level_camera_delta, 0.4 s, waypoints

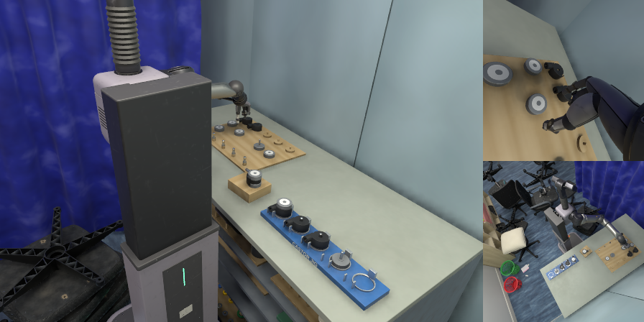R 27 667 1522, 0 100 -1, 46 1 89, 42, tips 12 2 105, 12 76 105, 5 36 62, -8 34 55. Base. Camera 763, 2 51 86, 100 -4 0

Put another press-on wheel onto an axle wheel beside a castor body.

R492520516501498500501t500501500i500499500m500500499r500500500 B500500500
